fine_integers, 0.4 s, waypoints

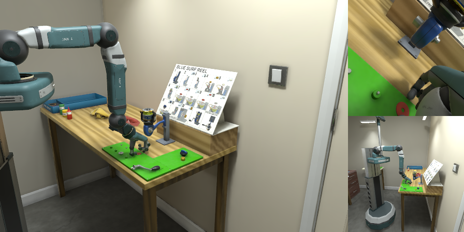R 477 237 805, 0 0 -100, 88 47 0, 19, tips 17 24 106, 17 72 107, 6 44 65. Base. Camera 419 -990 1391, 17 94 -30, 98 -18 0
47674,23712,80484,16210,26909,-18,1877,1662,2441,10553,1668,7208,10748,621,4428,6544,0,0,0

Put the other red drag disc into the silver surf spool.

47194,23538,81700,16210,26913,-36,1935,1658,2266,10670,1699,7006,10650,621,4328,7344,-1,1,0
